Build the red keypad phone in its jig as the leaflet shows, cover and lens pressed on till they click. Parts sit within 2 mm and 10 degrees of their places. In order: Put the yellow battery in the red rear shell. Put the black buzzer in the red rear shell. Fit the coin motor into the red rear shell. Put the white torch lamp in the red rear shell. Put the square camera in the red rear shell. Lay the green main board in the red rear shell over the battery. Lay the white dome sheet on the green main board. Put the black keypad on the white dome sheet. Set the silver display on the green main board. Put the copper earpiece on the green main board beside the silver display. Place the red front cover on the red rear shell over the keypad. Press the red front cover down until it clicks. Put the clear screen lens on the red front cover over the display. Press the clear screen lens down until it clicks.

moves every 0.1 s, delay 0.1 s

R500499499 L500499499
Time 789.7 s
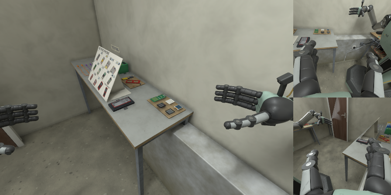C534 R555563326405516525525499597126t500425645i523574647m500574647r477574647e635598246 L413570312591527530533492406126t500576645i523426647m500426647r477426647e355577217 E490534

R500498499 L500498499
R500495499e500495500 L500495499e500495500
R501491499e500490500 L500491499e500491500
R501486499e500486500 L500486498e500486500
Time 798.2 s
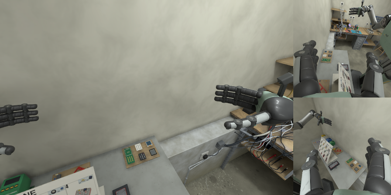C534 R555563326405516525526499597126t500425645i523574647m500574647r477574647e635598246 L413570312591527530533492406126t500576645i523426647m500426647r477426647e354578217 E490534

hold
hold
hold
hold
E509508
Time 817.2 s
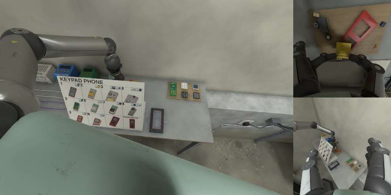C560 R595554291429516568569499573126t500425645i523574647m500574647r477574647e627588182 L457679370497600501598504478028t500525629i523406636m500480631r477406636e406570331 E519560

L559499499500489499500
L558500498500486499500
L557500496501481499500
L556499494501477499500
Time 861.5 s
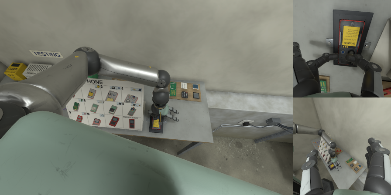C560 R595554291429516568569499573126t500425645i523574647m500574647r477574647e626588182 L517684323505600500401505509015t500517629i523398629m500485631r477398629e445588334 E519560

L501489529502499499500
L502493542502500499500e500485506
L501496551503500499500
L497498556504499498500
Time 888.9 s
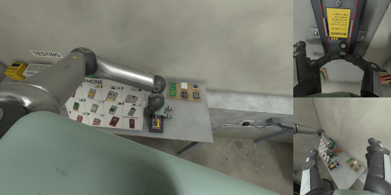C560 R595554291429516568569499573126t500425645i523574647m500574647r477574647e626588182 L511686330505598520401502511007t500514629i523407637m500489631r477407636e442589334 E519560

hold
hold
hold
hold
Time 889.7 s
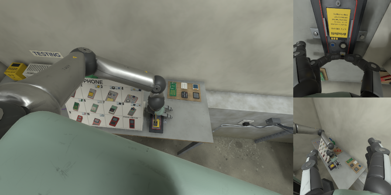C560 R595554291429516568569499573126t500425645i523574647m500574647r477574647e626588182 L511686330505598520401502511007t500514629i523407637m500489631r477407636e442589334 E519560

hold
hold
hold
hold
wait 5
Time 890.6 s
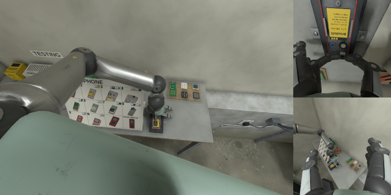C560 R595554291429516568569499573126t500425645i523574647m500574647r477574647e626588182 L511686330505598520401502511007t500514629i523407637m500489631r477407636e442589334 E519560

hold
hold
hold
hold
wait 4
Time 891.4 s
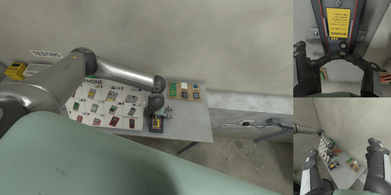C560 R595554291429516568569499573126t500425645i523574647m500574647r477574647e626588182 L511686330505598520401502511007t500514629i523407637m500489631r477407636e442589334 E519560

hold
hold
hold
hold
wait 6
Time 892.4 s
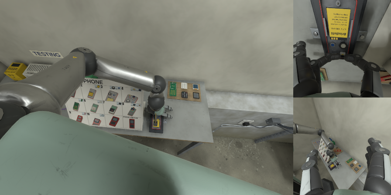C560 R595554291429516568569499573126t500425645i523574647m500574647r477574647e626588182 L511686330505598520401502511007t500514629i523407637m500489631r477407636e442589334 E519560

hold
hold
hold
hold
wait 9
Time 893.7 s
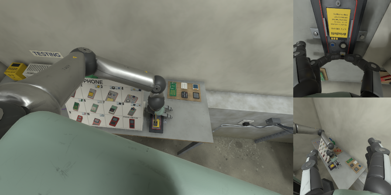C560 R595554291429516568569499573126t500425645i523574647m500574647r477574647e626588182 L511686330505598520401502511007t500514629i523407637m500489631r477407636e442589334 E519560

hold
hold
hold
hold
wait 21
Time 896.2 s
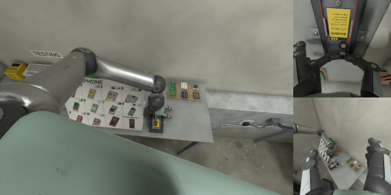C560 R595554291429516568569499573126t500425645i523574647m500574647r477574647e626588182 L511686330505598520401502511007t500514629i523407637m500489631r477407636e442589334 E519560

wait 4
L499499499
L500498500
hold
hold
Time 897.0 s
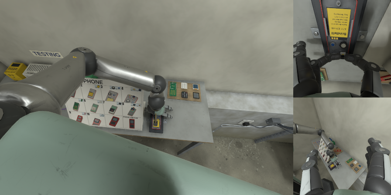C560 R595554291429516568569499573126t500425645i523574647m500574647r477574647e626588182 L512685330505598520401502511007t500515629i523407637m500490631r477407636e442589334 E519560

L499500500
L499501500
hold
hold
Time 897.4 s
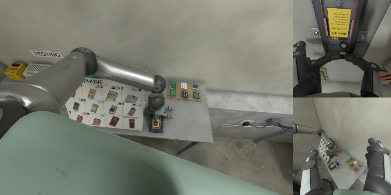C560 R595554291429516568569499573126t500425645i523574647m500574647r477574647e626588182 L512686330505598520401502511007t500515629i523407637m500490631r477407636e442589334 E519560

hold
hold
hold
hold
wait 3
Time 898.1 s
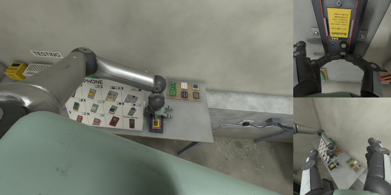C560 R595554291429516568569499573126t500425645i523574647m500574647r477574647e626588182 L512686330505598520401502511007t500515629i523407637m500490631r477407636e442589334 E519560

hold
hold
hold
hold
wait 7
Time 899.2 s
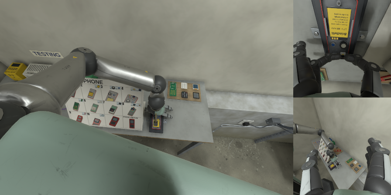C560 R595554291429516568569499573126t500425645i523574647m500574647r477574647e626588182 L512686330505598520401502511007t500514629i523407637m500490631r477407636e442589334 E519560

hold
hold
hold
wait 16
L500501500
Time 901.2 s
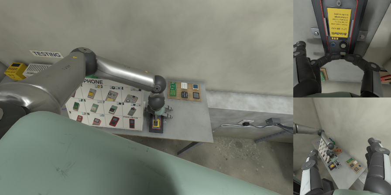C560 R595554291429516568569499573126t500425645i523574647m500574647r477574647e626588182 L512686330505598520401502511007t500514629i523407637m500490631r477407636e442589334 E519560

hold
hold
hold
hold
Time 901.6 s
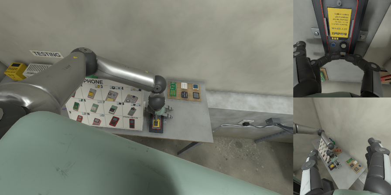C560 R595554291429516568569499573126t500425645i523574647m500574647r477574647e626588182 L512686330505598520401502511007t500515629i523407637m500490631r477407636e443589334 E519560

hold
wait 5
L499501500
hold
hold
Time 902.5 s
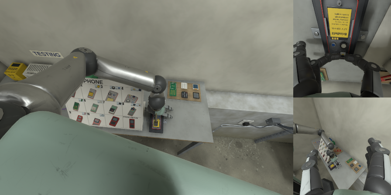C560 R595554291429516568569499573126t500425645i523574647m500574647r477574647e626588182 L512686330505598520401502511007t500514629i523407637m500490631r477407636e443589334 E519560

hold
hold
hold
hold
hold
